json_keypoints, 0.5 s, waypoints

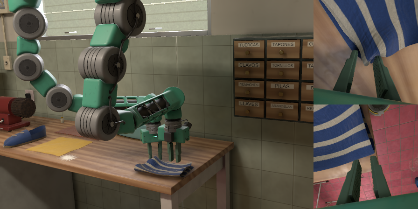R 252 -228 68, 0 0 -100, 12 -99 0, 20. L 347 -51 12, 0 0 -100, -81 59 0, 31. Base. Camera -844 -1056 579, 76 62 -20, 63 -78 -5
{"right": {"points": [251.2, -227.7, 188.0, 249.2, -208.2, 67.9, 254.0, -247.7, 68.0]}, "left": {"points": [347.1, -50.7, 132.0, 326.6, -36.0, 11.9, 368.1, -66.2, 12.1]}, "base": [0.0, 0.0, 0.000]}

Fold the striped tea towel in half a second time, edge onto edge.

{"left": {"points": [361.3, -19.8, 172.4, 339.0, -5.3, 52.4, 384.0, -35.0, 52.5]}, "base": [-0.1, 0.0, 0.000]}
